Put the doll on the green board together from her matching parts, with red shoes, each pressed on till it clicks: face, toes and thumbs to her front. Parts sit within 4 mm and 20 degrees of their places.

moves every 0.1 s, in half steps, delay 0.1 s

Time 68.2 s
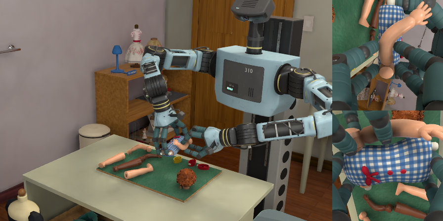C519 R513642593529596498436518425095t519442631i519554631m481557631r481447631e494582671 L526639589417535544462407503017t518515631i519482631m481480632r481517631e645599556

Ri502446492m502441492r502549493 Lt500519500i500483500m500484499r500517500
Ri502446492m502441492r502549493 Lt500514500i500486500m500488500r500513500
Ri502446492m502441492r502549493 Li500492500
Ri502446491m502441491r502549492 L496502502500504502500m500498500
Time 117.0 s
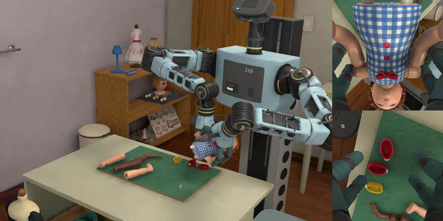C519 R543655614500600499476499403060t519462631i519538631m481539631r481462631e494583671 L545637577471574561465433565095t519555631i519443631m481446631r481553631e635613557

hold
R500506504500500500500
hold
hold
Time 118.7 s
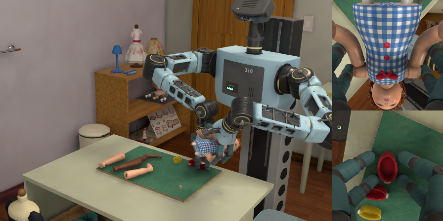C519 R543672614500600500477500403032t519475631i519523630m481524630r481476631e495591667 L547636578473577558471436571095t519555631i519443631m481446631r481553631e635612557

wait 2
Rt500505500i500495500m500495500r500505500
hold
Ri500495500r500505500
Rt500505500i500495500m500495500r500505500
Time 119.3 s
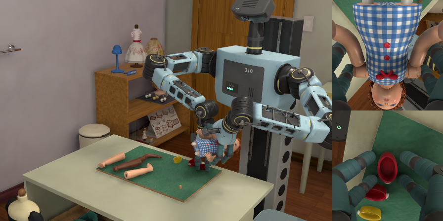C519 R543672614500600500477500403028t519478631i519522631m481522631r481478631e495591668 L547636578473577558471436571095t519555631i519443631m481446631r481553631e635612557

Rt500505500i500495500m500496500r500505500
Rt500505500i500495500m500496500r500505500
Rt500505500i500495500m500496500r500505500
Rt500505500i500495500m500496500r500505500
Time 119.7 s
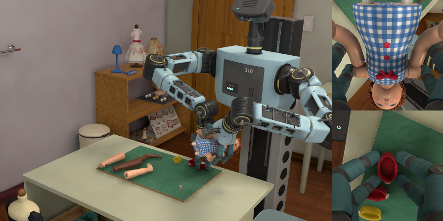C519 R543672614500600500477500403016t519484631i519517631m481517631r481484631e495591668 L547636578473577558471436571095t519555631i519443631m481446631r481553631e635612557

Rt499500500i500500499m500495500r500501500
Rt500506497i500490496m500491496r500510496
Rt500517491i500474486m500475487r500526486
Rt500525486i500463477m500465477r500537476
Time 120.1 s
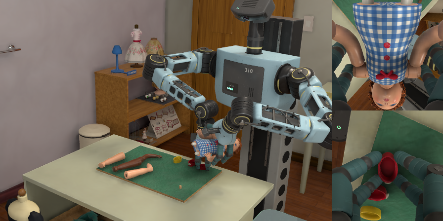C519 R543672614500600500477500403012t519486631i519515631m481515631r481486631e495591668 L547636578473577558471436571095t519555631i519443631m481446631r481553631e635612557

Rt499519490i500470483m500471483r500530482
Rt499518491m500472484r500529483
R500488502
R500468502
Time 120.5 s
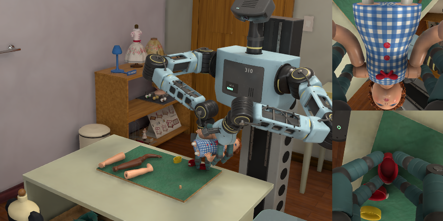C519 R543672614500600500477500403009t519488629i519513630m481513630r481488630e495591668 L547636578473577558471436571095t519555631i519443631m481446631r481553631e635612557

R486452493498492500500
R459448480500478500500
R436462470500468500500
R424484462500464500500
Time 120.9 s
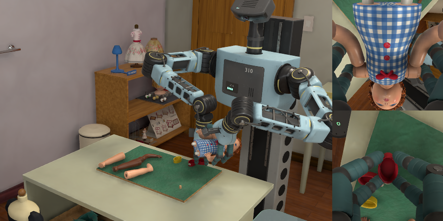C519 R538664611500600500486500401009t519488629i519513630m481513630r481488630e494588670 L547636578473577558471436571095t519555631i519443631m481446631r481553631e635612557

R432510466500468500500t499520490i500467480m500468481r500533479
R451532477500474500500t499522488i500464476m500465477r500536476
R471542488500482500500t499525486i500461472m500462473r500539472
R486542495t499522488i500464476m500465477r500536475
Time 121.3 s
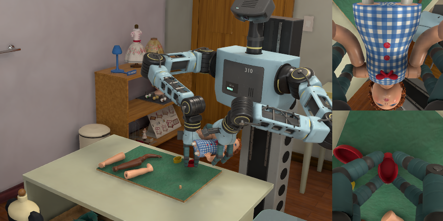C519 R530667607501600501500501400009t520488629i519513630m481513630r481488630e493590670 L547636578473577558471436571095t519555631i519443631m481446631r481553631e635612557

R494532500t499517492i500470483m500472484r500529483
Ri500471483
R500508502
hold
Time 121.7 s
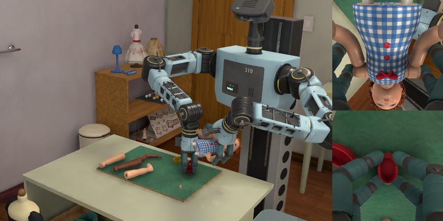C519 R529672606500600501503501400009t520488629i519513630m481513630r481488630e493593670 L547636578473577558471436571095t519555631i519443631m481446631r481553631e635612557

hold
hold
Rt499509496i500484493m500485493r500516493 L500500504498502498500
R500496502t500501500i500500501m500500501r500501500 L500502506498502496500
R500478502t500498500i500502500m500502500r500498500 L502504506496502494500
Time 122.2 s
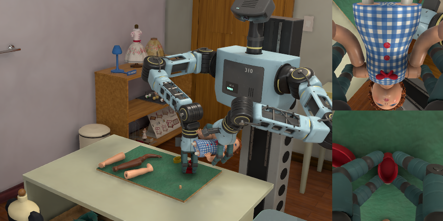C519 R529672606500600500503500400010t520488630i519514630m481513630r481487631e494593670 L547636578473577558471436571095t519555631i519443631m481446631r481553631e635612557

R500458504500504500500t500496500i500504500m500504500r500496500e498474504 L502506506494502492500
R497446510500516500500t500490500i500509499m500509499r500489499 L502506508491504488500
R493446518502530500500t499488501i500511500m500511500r500488500 L502508508491504486500
R485454527502542498500t499491501i500509500m500508500 L503508510489506485500
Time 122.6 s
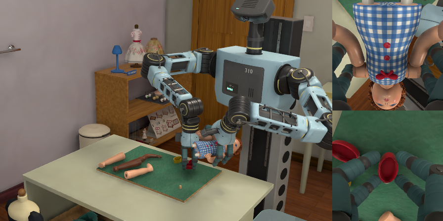C519 R528666606500600500499500400023t520481630i519520631m481520630r481480631e493590671 L547638578478580556469440574095t519555631i519443631m481446631r481553631e634612557

R480462533502548498500t499496501i500504501r500496501 L505512510489506485500
R476470539504550498500r500499500 L505512510487506483500
R474474542504550498500i500499500 L505512510487506483500
R472476544504550498500r500501500 L505512510487506481500
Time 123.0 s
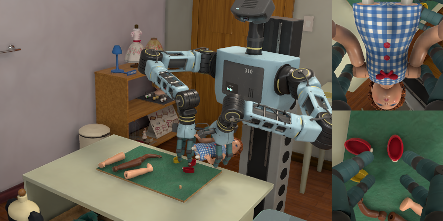C519 R525660611502600501474502403035t519475631i519526631m481525631r481474631e490587676 L548640579487585552467447578095t519555631i519443631m481446631r481553631e630612557

R472480544502550500500 L503512510487506483500
R473480546502552500500 L505514512487506481500
R475482546502552500500e484484543 L505514512487506483500
R475482546504552500500 L505514512487506483500
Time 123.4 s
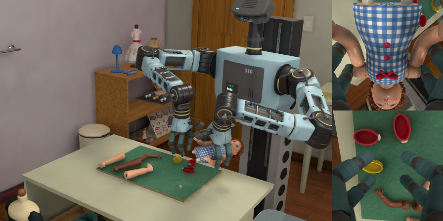C519 R521657618503600502449503414034t519475631i519525631m481526631r481475631e487585683 L549642581497589546464456583095t519555631i519443631m481446631r481553631e625611557

R475482546504550500500 L505512510487506483500
R474482544502550500500 L503512510489506483500
R472482544502550502500 L502510508489506485500
R474482544502550502500 L502510508491504486500e476490501
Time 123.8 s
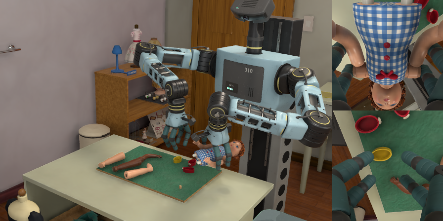C519 R516654626503600502425504434034t519475631i519525631m481526631r481475631e484582693 L549645582508592539463466587095t519555631i519443631m481446631r481553631e620610557

R476482543502550502500 L504508506493504490500e484488499
R482482543502550502500 L502504506496502492500e490488499
R492482540502550502500 L502500504
R509484526502552502500
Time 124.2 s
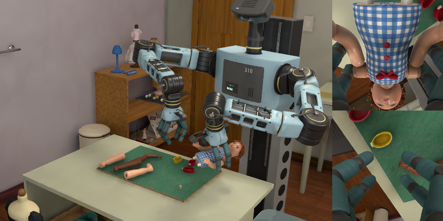C519 R513651632503600502410504457034t519475631i519525631m481526631r481475631e483581700 L550646583513592536463471588095t519555631i519443631m481446631r481553631e618609557

R526490507502552502500 Lr500449491
R539496488500550502500e506488470
R543500480500550502500e508488461
R543502476500550502500e511488453
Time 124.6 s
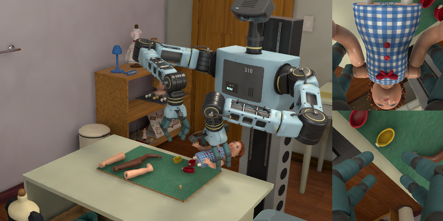C519 R518650632502600502401503484034t519475631i519525631m481526631r481475631e483579698 L550646583514592536463471588095t519555631i519443631m481446631r481553631e618608557

R543502476500550502500
R543502474500550502500
R543504474498550502500
R543506476498552502500
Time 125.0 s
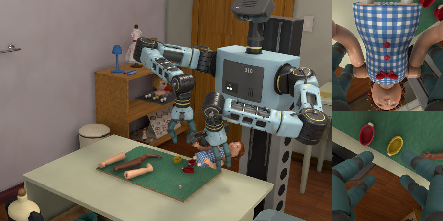C519 R523651628502600502400502508034t519475631i519525631m481526631r481475631e485578692 L550646583514592536463471588095t519555631i519443631m481446631r481553631e618608557

R543508476498552502500
R541510476498552502500
R539516478498548502500
R529528484498540502500
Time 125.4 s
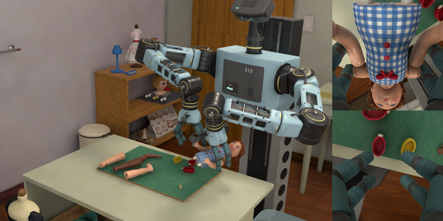C519 R530652623501600501407500538034t519475631i519525631m481526631r481475631e488578684 L550646583514592536463471588095t519555631i519443631m481446631r481553631e618608557

R520538491498530502500
R510534495e507508482
hold
hold
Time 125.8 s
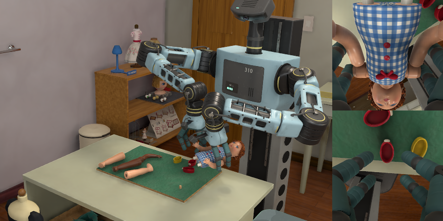C519 R533657622500600500413500549034t519475631i519525631m481526631r481475631e489580680 L550646583514592536463471588095t519555631i519443631m481446631r481553631e618608557

hold
hold
R500516502
R500536502
R502556504500502500500
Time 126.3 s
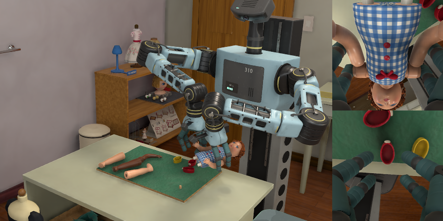C519 R533659622500600500413500550034t519475631i519525631m481526631r481475631e489580680 L550646583513592536463471588095t519555631i519443631m481446631r481553631e618609557

R502566504
R502560502
R500550502
R500532502
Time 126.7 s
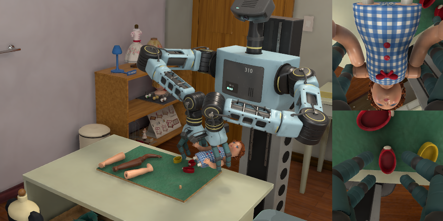C519 R533669622500600501414500551034t519475631i519525631m481526631r481475631e489586677 L550646583514592536463471588095t519555631i519443631m481446631r481553631e618608557

hold
hold
hold
hold
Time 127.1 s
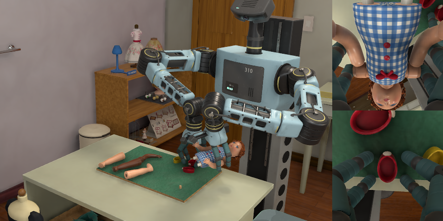C519 R533672622500600500414500551034t519475631i519525631m481526631r481475631e489587677 L550646583514592536463471588095t519555631i519443631m481446631r481553631e618608557

Rt500505500i500495500m500496500r500505500
hold
Rt500505500r500505500
Rt500505500i500495500m500496500r500505500
Rt500505500i500495500r500505500
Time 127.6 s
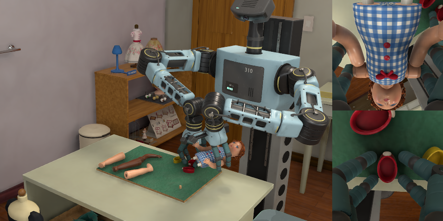C519 R533672622500600500414500551025t519480631i519521631m481522631r481480631e489587677 L550646583514592536463471588095t519555631i519443631m481446631r481553631e618609557

Rt500505500m500496500r500505500
Rt500505500i500495500m500496500r500505500
Rt500505500i500496500r500505500
Rt500505500i500501500m500496501r500505500
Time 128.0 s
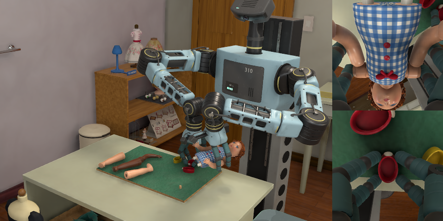C519 R533672622500600500414500551016t519485631i519517631m481518630r481484631e489587677 L550646583514592536463471588095t519555631i519443631m481446631r481553631e618609557

Rt500500499i500501500r500500499
Rt500506497i500489496m500492497r500509496
Rt500516492i500472486m500476488r500524487
Rt500521489i500466481m500470482r500531482
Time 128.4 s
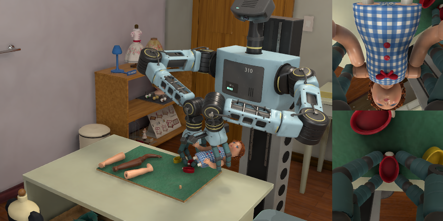C519 R533672622500600500414500551014t519487631i519517631m481517632r481486631e489587677 L550646583514592536463471588095t519555631i519443631m481446631r481553631e618609557

Ri500469483m500471484
R502496502t499519490m500473485
R500478502t499518491
R494460500500504500500
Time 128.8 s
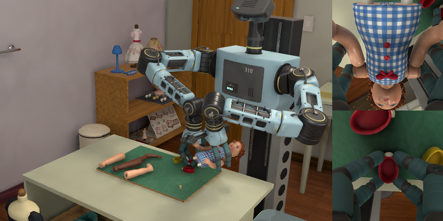C519 R533672622500600500414500551009t519489630i519514630m481514630r481488630e489587677 L550646583514592536463471588095t519555631i519443631m481446631r481553631e618609557

R470450498500516500500
R442452495500530500500e484474539
R411466493500540500500e484482541
R395480492500546500500
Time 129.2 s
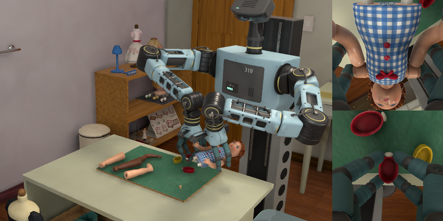C519 R528664621500600500419500558009t519489630i519514630m481514630r481488630e487583682 L550646583513592536463471588095t519555631i519443631m481446631r481553631e618609557

R387492490500548500500
R389500490500546500500
R399508492500542500500t499519490i500468481m500471483r500531481
R414516495500538502500
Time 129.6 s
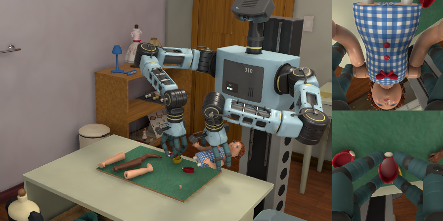C519 R511663620501600500436500577009t519489630i519514630m481514630r481488630e485584688 L550646583513592536463471588095t519555631i519443631m481446631r481553631e618608557

R438528495500530502500
R460538498500522502500t499518491i500469482m500472484r500530482
R480540499i500470483m500473485r500529483
R492536500e502514492
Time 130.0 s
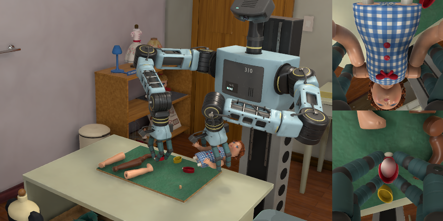C519 R500668619500600501449500586009t519489630i519514630m481514630r481488630e484587689 L550646583514592536463471588095t519555631i519443631m481446631r481553631e618608557

R498524502e502506494
hold
hold
hold
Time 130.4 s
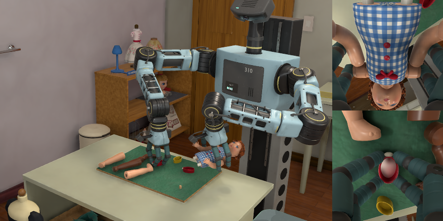C519 R500672619500600501450500587009t519489630i519514630m481514630r481488630e485587688 L550646583514592536463471588095t519555631i519443631m481446631r481553631e618608557

R502500502
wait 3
Rt499509496i500483493m500485493r500516493
Rt500499500i500499500m500499500r500499500
Rt500498500i500502500m500502500r500498500
Rt500496500i500504500m500504500r500496500
Rt500489500i500510500m500511500r500489500
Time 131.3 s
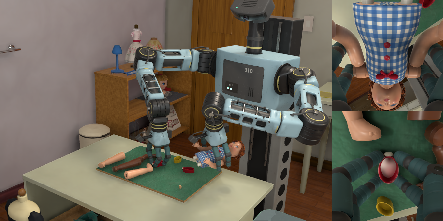C519 R500672619500600501450499587013t519487630i519516631m481516630r481486631e485587688 L550646583514592536463471588095t519555631i519443631m481446631r481553631e618608557

Rt499485500i500514500m500514500r500486500 Lt500464499i499554494m499554492
Rt499489501i500511500m500510501
Ri500505500m500504501r500494500
hold
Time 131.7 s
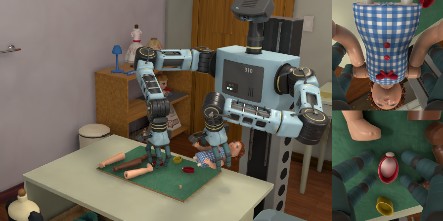C519 R500672619500600501450499587037t519474630i519527631m481527631r481474631e485587688 L550646583514592536463471588095t518555631i519443631m481446631r481553631e618608557

Ri500499500m500499500
R500488502
R500468502
R491444490498498502500
R474426469498496502500
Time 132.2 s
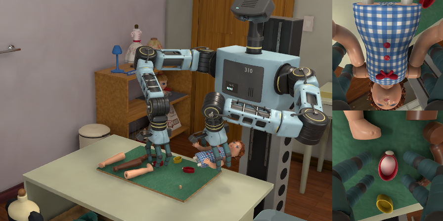C519 R500669619500600501450499587039t518473631i519528631m481527631r481472631e485587688 L550646583514592536463471588095t518555631i519443631m481446631r481553631e618608557

R453422445496492504500
R434430424496488504500
R421442412496486504500e526494436
R417450405496486506500e536498424
